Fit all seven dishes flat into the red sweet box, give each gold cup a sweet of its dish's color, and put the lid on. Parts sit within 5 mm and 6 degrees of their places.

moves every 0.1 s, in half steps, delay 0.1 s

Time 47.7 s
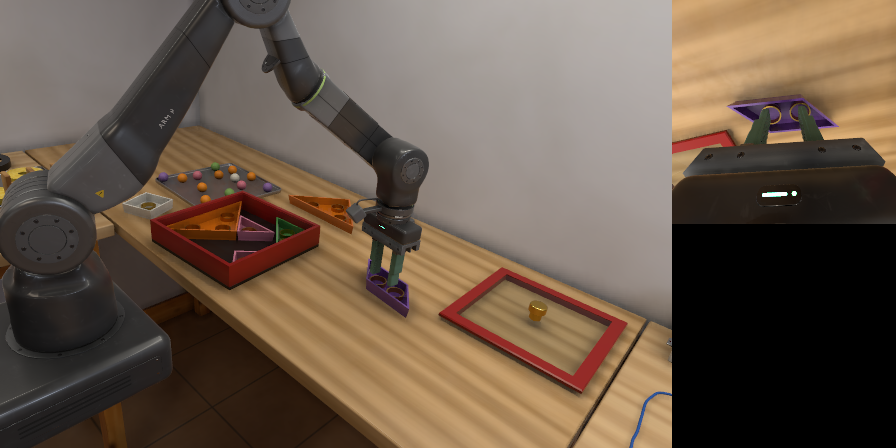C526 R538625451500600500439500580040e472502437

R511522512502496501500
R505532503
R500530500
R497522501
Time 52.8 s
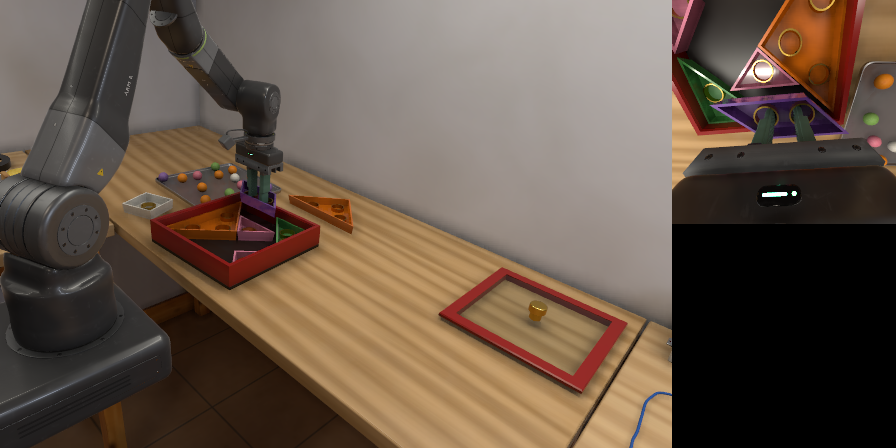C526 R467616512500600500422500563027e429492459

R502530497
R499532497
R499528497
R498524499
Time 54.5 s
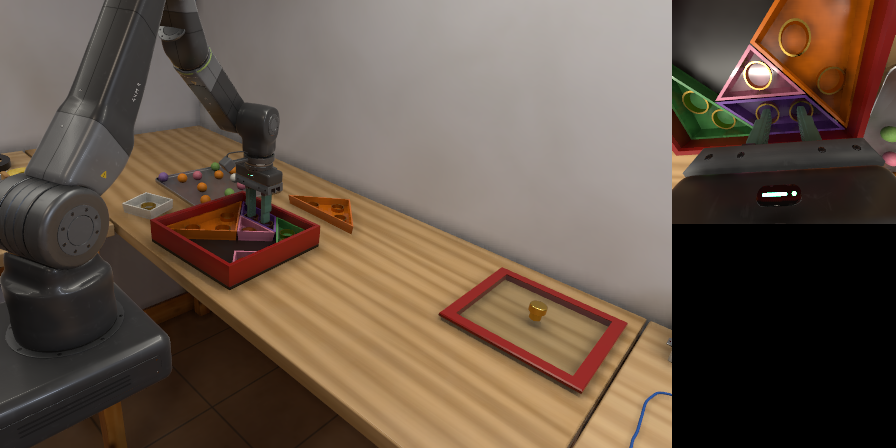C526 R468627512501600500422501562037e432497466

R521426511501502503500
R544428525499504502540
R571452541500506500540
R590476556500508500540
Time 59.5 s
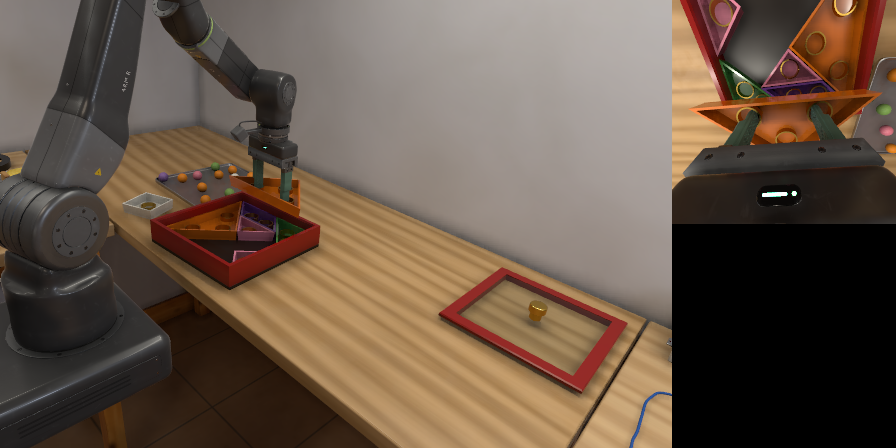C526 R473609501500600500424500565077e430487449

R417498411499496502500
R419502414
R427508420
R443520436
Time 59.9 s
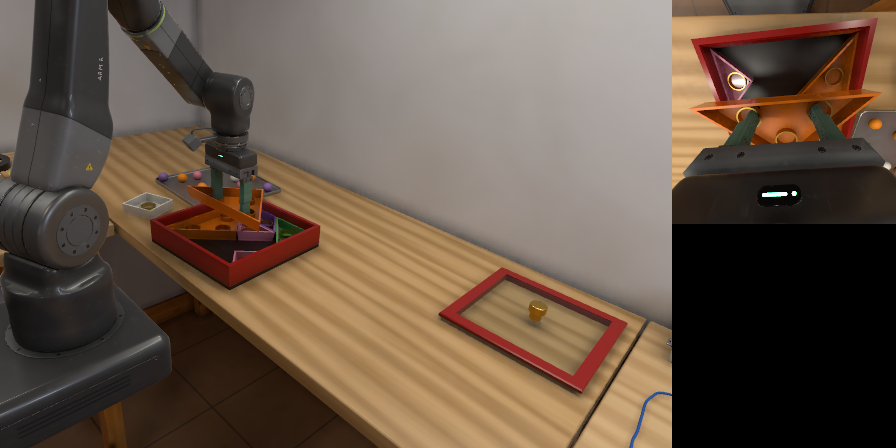C526 R455609482500600500422500563077e419479434

R459528456
R477528476
R490520489
R498510496500498500500
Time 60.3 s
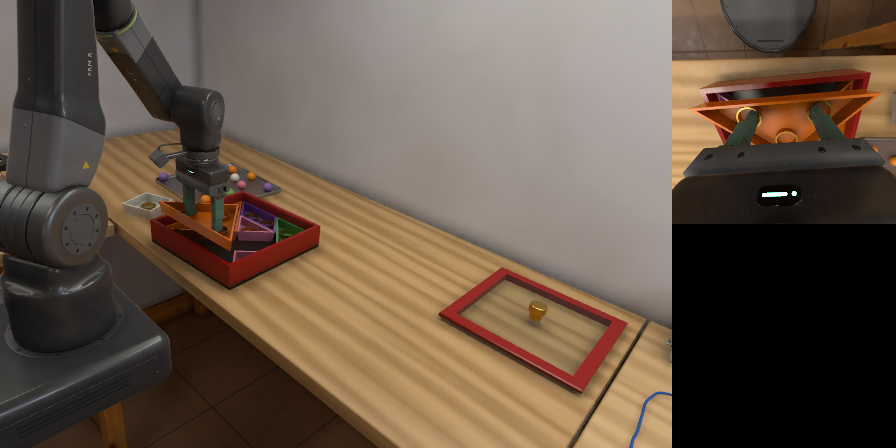C526 R445615472500600500422500563077e416478431

R501502498
hold
hold
hold
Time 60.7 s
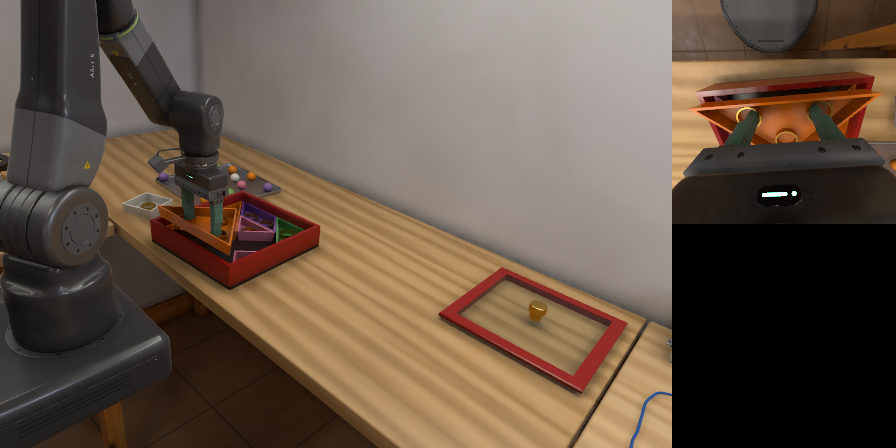C526 R445616472500600500422500562077e416479432

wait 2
R497508501499502497500
R497520501
R497528501
R500530500
R501530498
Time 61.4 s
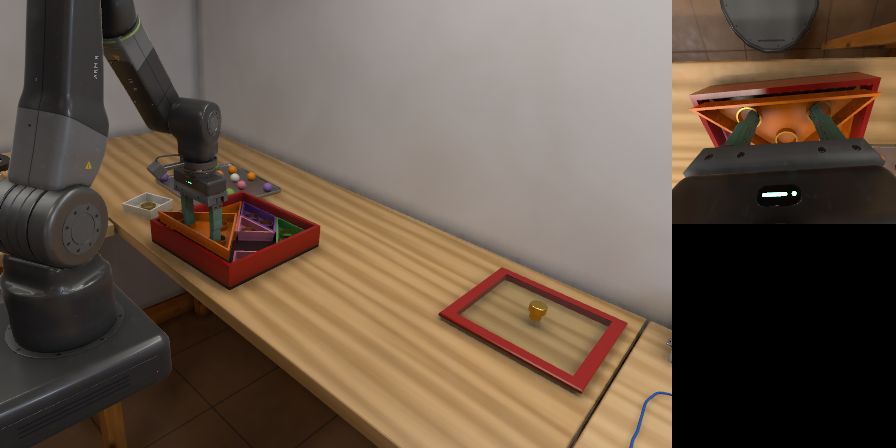C526 R444620472501600500422501563077e417480437

R499526497
R499524497
R499524497
R501520498
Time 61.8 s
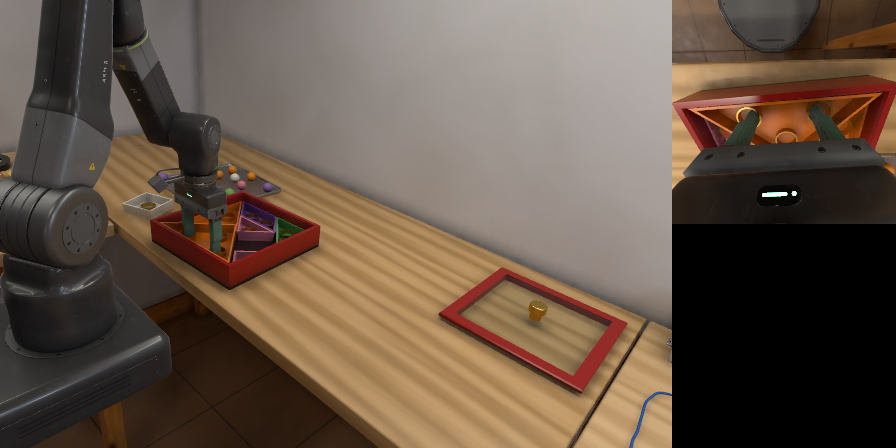C526 R444627472501600500422501563077e419483445

R501516498500500500510
hold
hold
R498500499501500498500
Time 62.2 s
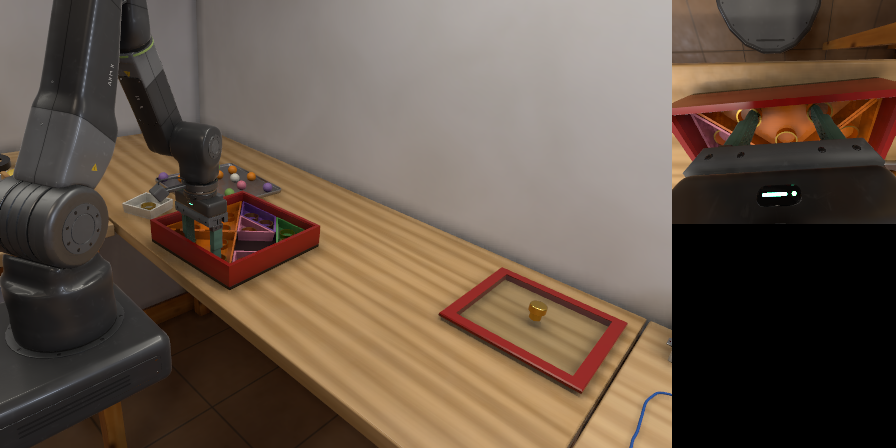C526 R444630472500600500422501563083e421485449

hold
hold
hold
R501486498
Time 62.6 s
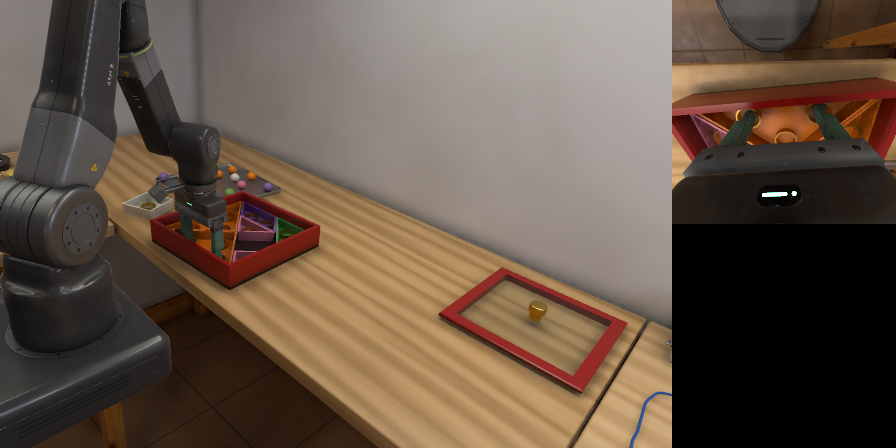C526 R444630472501600500422501563087e420485449

R501468498
R498444499
R492426505500500500460
R470424529
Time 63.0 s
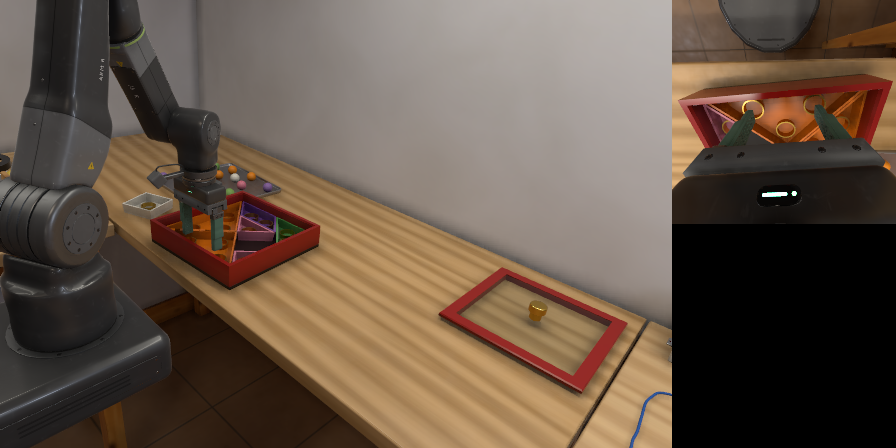C526 R444621472501600500422501563087e418481441

R445438558499502502500
R426464581499504502500
R414486593
R411498595501504503500
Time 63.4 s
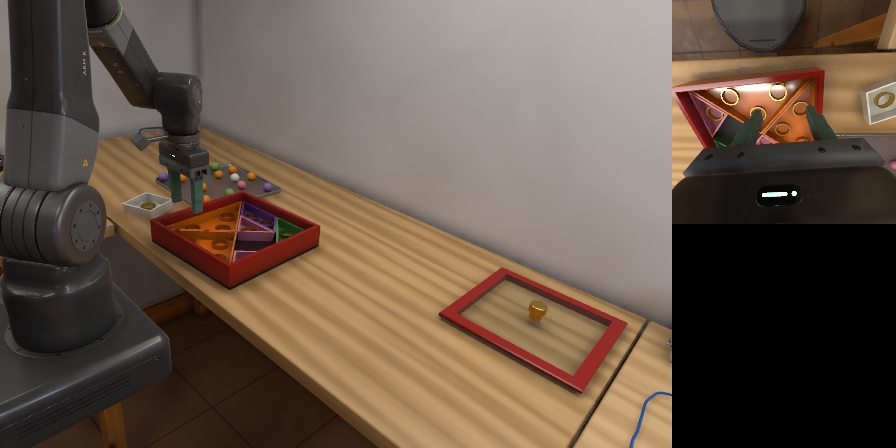C526 R432610486501600500424501565053e411478432

R411502595501504503500
R411502595501504503500
R411504595501504503500
R415518588501504503500
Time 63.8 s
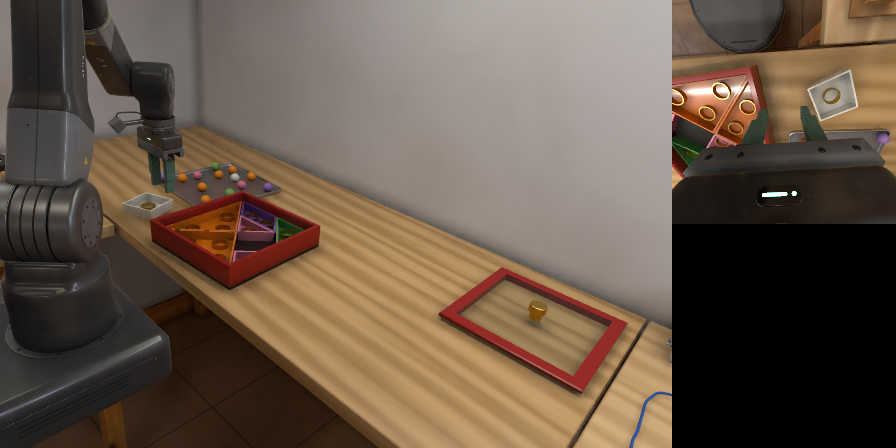C526 R412610507501600499426501567047e404482444

R426536579
R449552556502502501500
R471560532
R487550513
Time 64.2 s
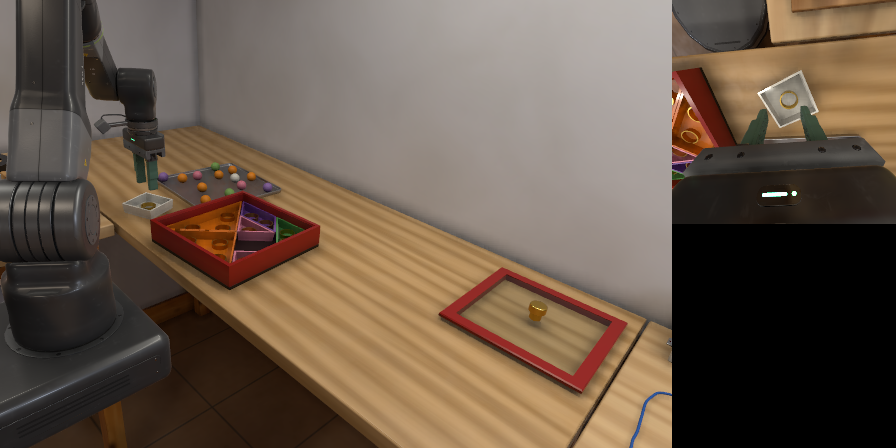C526 R399619523501600499427501568047e396490459

R496532502
R501516498
hold
hold
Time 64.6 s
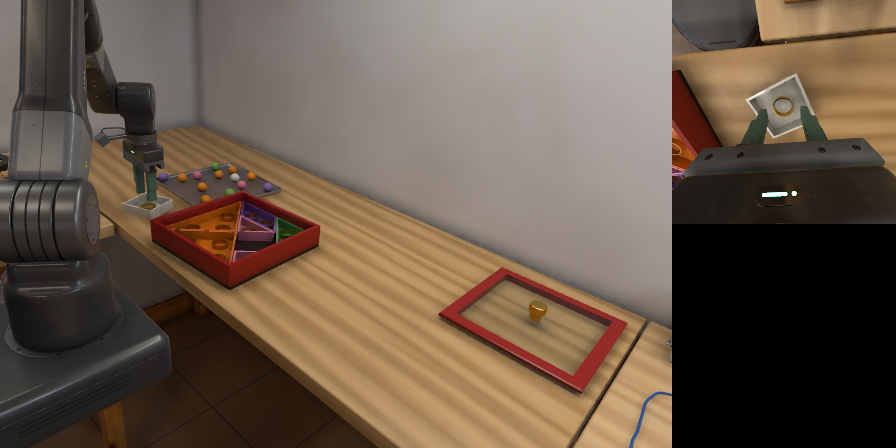C526 R398625524500600500427500568047e394494465

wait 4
R501506498
R503516499
R504526498
R504530498
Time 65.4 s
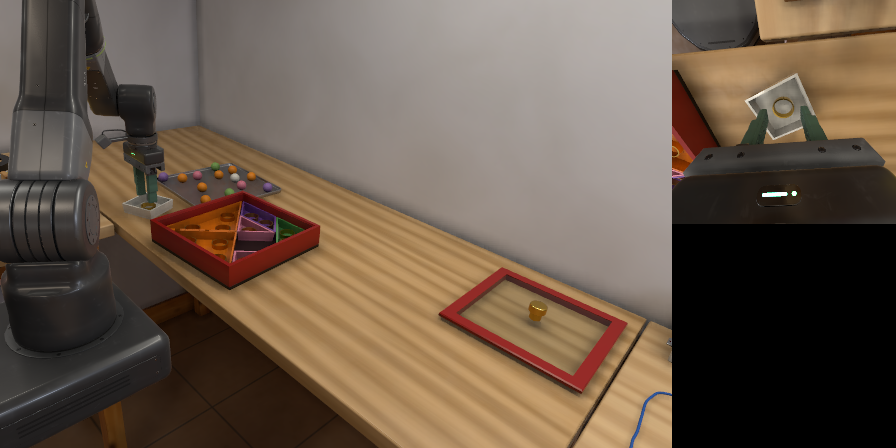C526 R398627524500600500427500568047e394495467

R501524498500502500500
R501516498
R501508498500500500500
hold
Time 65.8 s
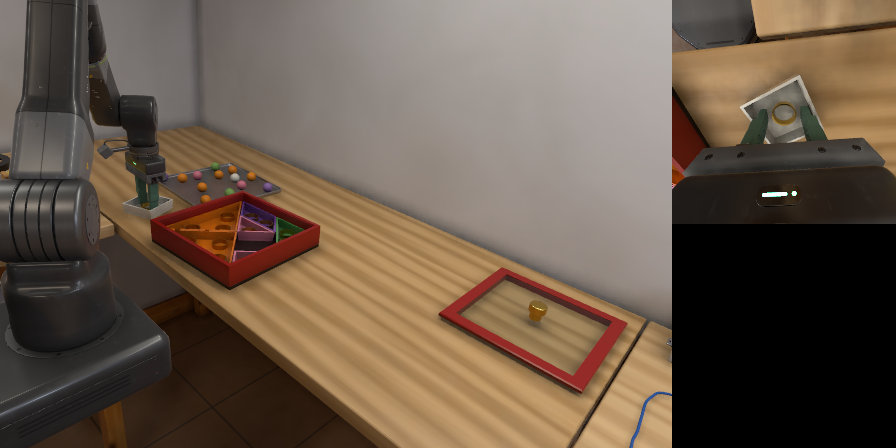C526 R398632524500600500427500569047e393498470

hold
R499498497500500500460
R499498497500500500460
R501498498500500500460
hold
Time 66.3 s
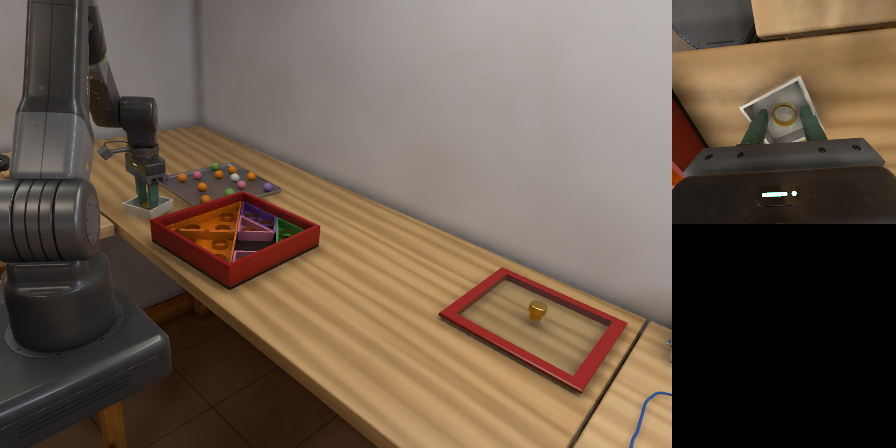C526 R398633524500600499427500569037e393498471

R501498498500500500490
R500498500500500500490
R500498500500500500490
hold
hold
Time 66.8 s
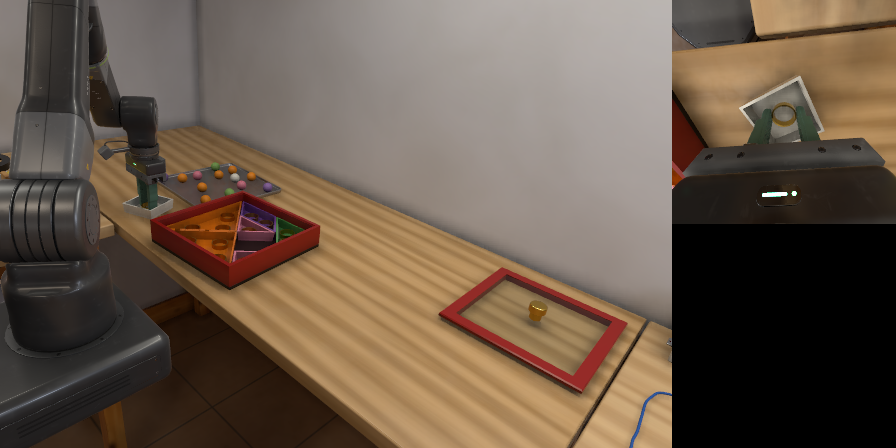C526 R398633524500600499427501569035e393498471

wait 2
R499486497
R499468497
R502444497
R505424496
R524412484500496500500
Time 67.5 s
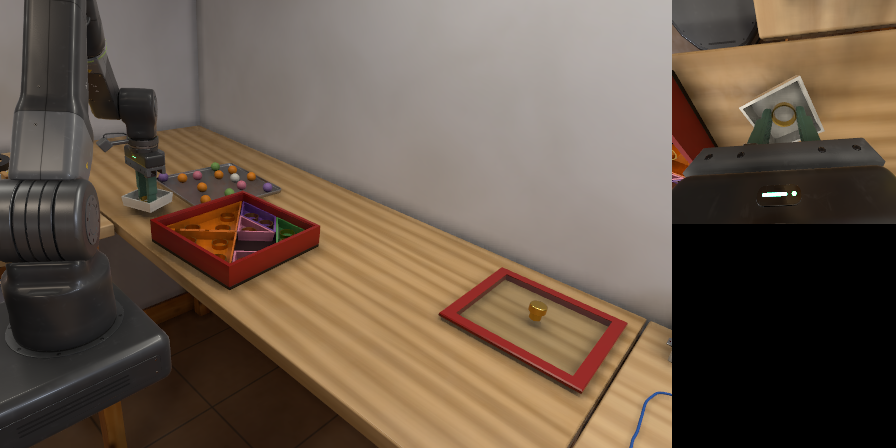C526 R398626524500600499427501569035e394495466

R548416471500492500500
R579442452500486500500
R601472440500480500500
R611490435500478500500
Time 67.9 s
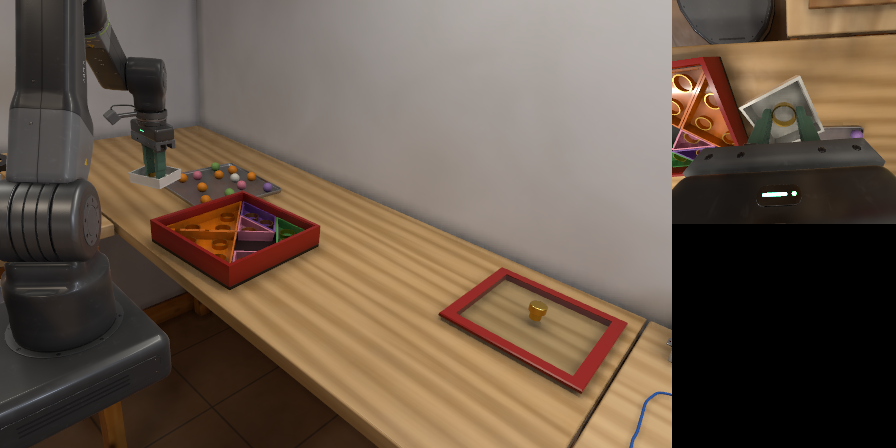C526 R408610518500600500423500564035e401486452

R614496434500476500500
R614498434501476498500
R614500434499476497500
R614500434499476497500
